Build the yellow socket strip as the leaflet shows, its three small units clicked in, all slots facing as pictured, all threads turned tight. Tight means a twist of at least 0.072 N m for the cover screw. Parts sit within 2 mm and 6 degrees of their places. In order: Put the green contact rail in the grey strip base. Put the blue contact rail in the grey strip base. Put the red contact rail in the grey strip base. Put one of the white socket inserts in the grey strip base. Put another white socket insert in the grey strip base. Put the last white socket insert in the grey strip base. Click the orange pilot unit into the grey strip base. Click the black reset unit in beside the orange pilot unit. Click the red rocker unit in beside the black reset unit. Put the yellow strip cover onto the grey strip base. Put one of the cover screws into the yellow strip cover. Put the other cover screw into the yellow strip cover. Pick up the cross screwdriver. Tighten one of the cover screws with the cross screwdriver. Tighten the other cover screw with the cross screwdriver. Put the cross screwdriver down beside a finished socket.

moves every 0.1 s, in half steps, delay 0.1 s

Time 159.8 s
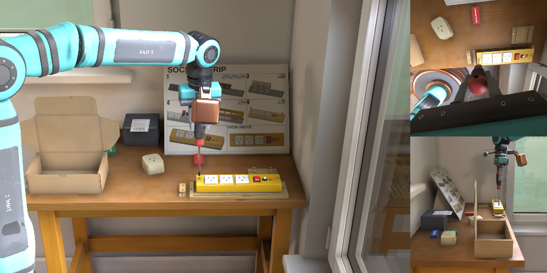C527 R497674598498600503596501526031

R498498500502344500500
R498498498502342500500
R498498498502342498500
R498496498502342498500
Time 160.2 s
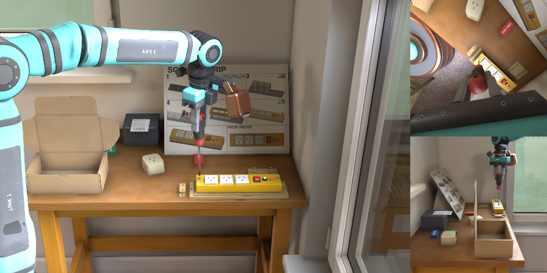C527 R497674598496600501547501588031

R498496498502342500500
R498496498500342500500
R498498498500342500500
R498498500500346500500
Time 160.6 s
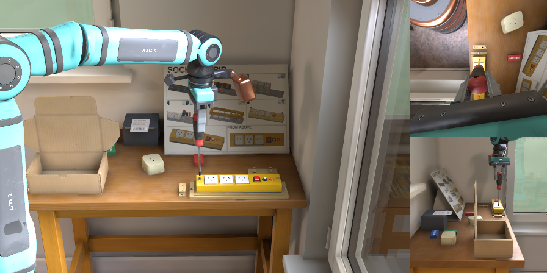C527 R497674598497600498457500590031

R498496500500382500500
hold
R500496498
R500498498500488500500
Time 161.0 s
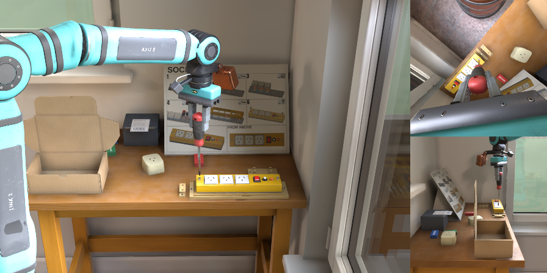C527 R497674598498600497415500552031

hold
hold
hold
R497502497
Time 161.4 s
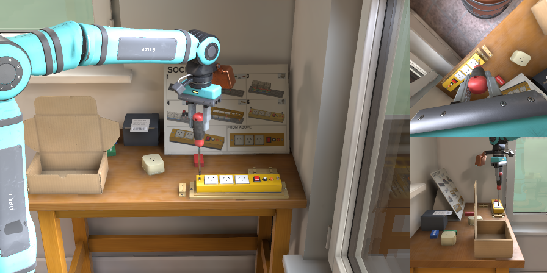C527 R497674598498600496412500548031

R497506495
R497512495
R499514496500506500500
R500512498500544500500
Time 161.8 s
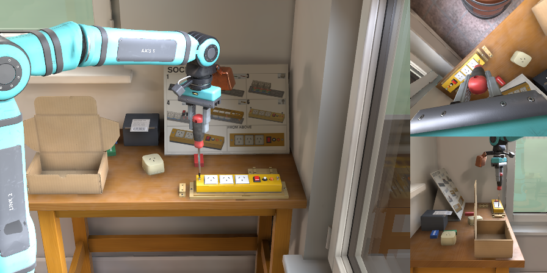C527 R497676598498600496412500548031

R500508500500590500500
R498502500500628500500
R498502500500646500500
R498502500500654498500
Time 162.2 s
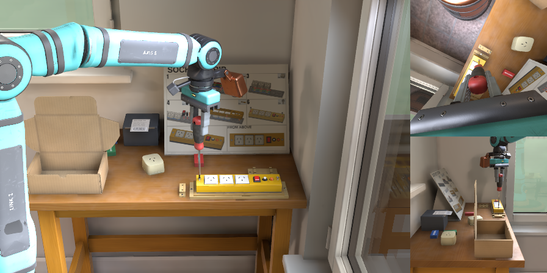C527 R497677598496600498441500581031

R498502500500656498500
R498502500500658498500
R500502500500658498500
R500502500500658500500
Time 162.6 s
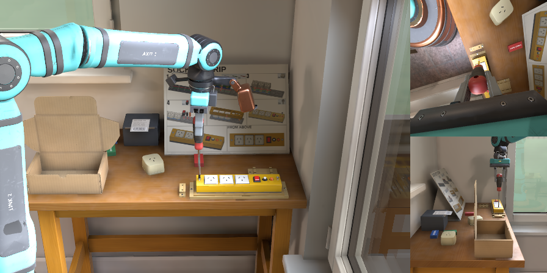C527 R497677598496600501528500596031

R500502500498658500500
R500502500498658500500
R500500498498658500500
R500500498498656500500
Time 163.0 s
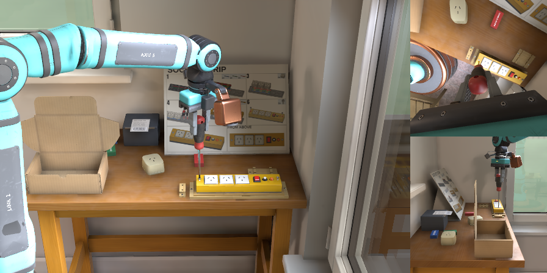C527 R497677598498600504584500554031

R500500498498654500500
R500500498498652500500
R500500498498646500500
R499492496500592500500
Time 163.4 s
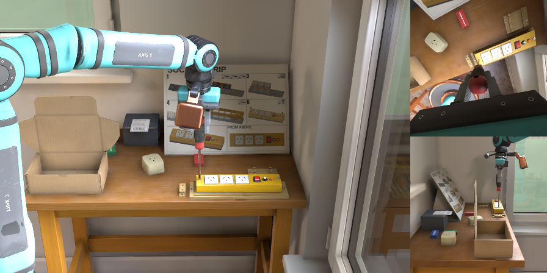C527 R497677598501600504597500476031

R499482496500522500500
R500478498500448500500
R498480498498398500500
R498488500500368500500
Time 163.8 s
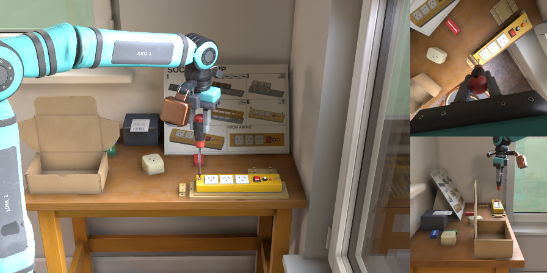C527 R497675598501600504593500464031

R498494500500354500500
R498496498500348500500
R496496499500344498500
R496496499500344498500
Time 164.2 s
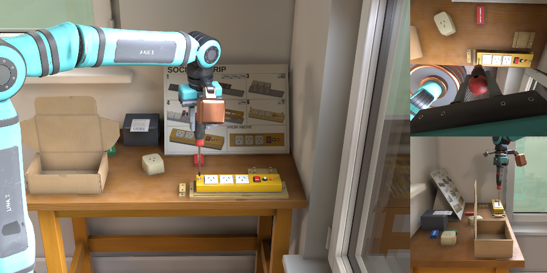C527 R497674598498600503593501537031

R498498498502342498500
R498498498500342500500
R498498498500342500500
R498496498500342500500
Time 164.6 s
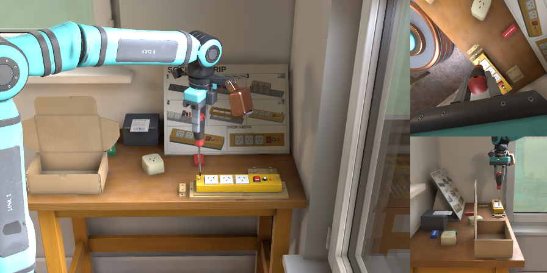C527 R497674598497600501536500593031

R498496498502342500500
R498496498502342500500
R498498498500344500500
R498500498500364500500
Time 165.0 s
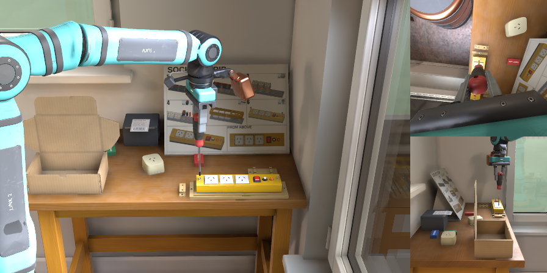C527 R497674598497600498456500590031

R498506498500392500500
R500510498500428502500
R500516498
R500514498500514502500
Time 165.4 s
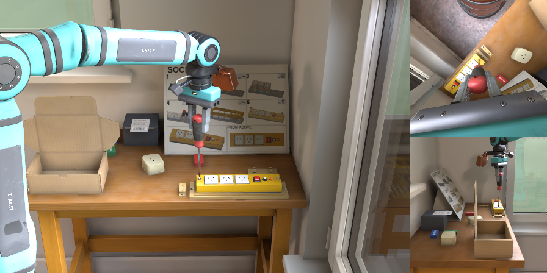C527 R497676598498600497415500552031

R498510498500570500500
R498502498500616500500
R498502500500642500500
R498502500500654500500
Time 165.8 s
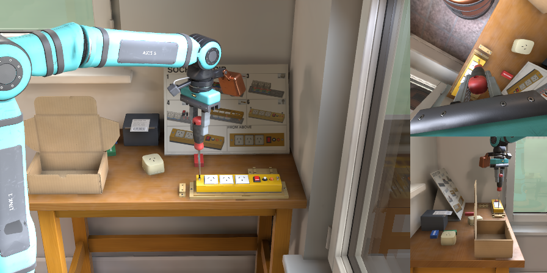C527 R497677598497600498436500577031

R498502500498658500500
R498502500498658500500
R498502500498658500500
R500500500498658500500
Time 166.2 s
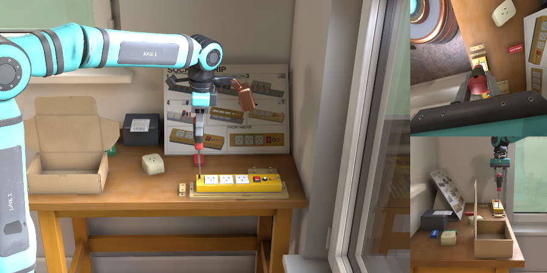C527 R497677598496600501512500599031

R500500498498658500500
R500500498498658500500
R500502498498658500500
R500500498498658500500
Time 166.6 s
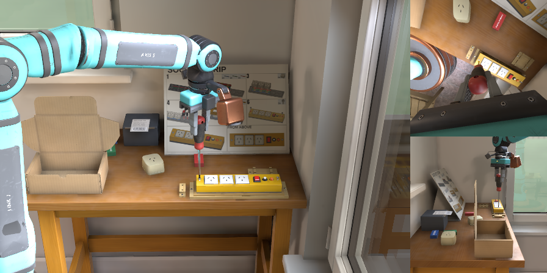C527 R497677598497600504581500559031

R500500498498656500500
R500500498498654500500
R500500498498652500500
R500494498498612500500
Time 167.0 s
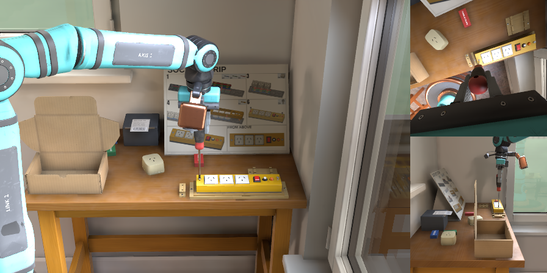C527 R497677598501600504596500472031

R500484498498544500500
R500478498500468500500
R497478497500410500500
R498486498500376500500
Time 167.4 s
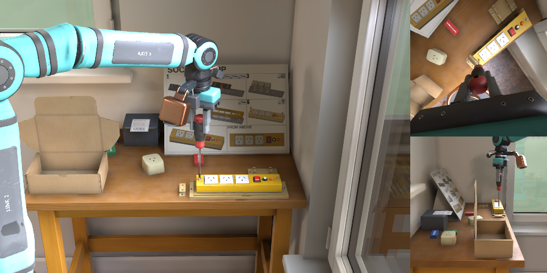C527 R497675598501600503592500460031

R498492498500360500500
R498496500500352500500
R498498498500348500500
R496498499500346498500
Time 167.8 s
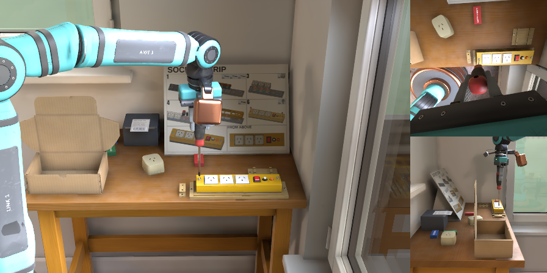C527 R497674598498600503595501530031

R498498498502344498500
R498496498502342500500
R498496498500342500500
R498498498500342500500
